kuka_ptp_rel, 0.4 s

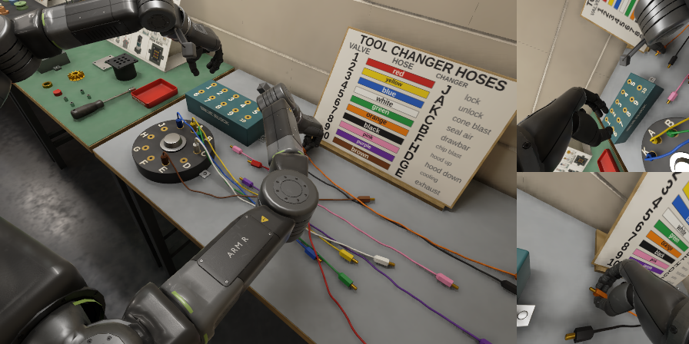R joints 88 12 -81 46 45 -77 72, 720 -168 15, 0 0 -100, 82 -57 0, 12, tips 15 31 125, 23 58 125, 7 58 125, -9 40 61, -21 40 55. L joints 115 21 -92 73 74 -73 21, 647 96 224, 16 30 -94, -89 45 0, 26, tips 15 -26 124, 24 -67 125, 6 -67 125, -10 -40 66, -21 -39 59. Torso joints 235. Base. Camera 53 -390 645, 60 33 -73, 49 -87 0

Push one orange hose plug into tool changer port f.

R: PTP_REL {A1 0.58, A2 0.33, A3 0.29, A4 0.77, A5 0.16, A6 -0.87, A7 -0.14}
R: GRIP(0.1)
R: SET_thumb({thumb_x -0.2, thumb_y -3.6, thumb_z 2.3})
R: SET_index({index_x 0.2, index_y 1.2, index_z 0.6})
R: SET_ring({ring_x 0.1, ring_y 0.9, ring_z -3.6})
R: SET_little({little_x -0.3, little_y 1.3, little_z -2.0})
L: PTP_REL {A1 -0.04, A2 0.90, A3 0.19, A4 0.05, A5 0.12, A6 0.12, A7 -0.88}
L: GRIP(25.7)
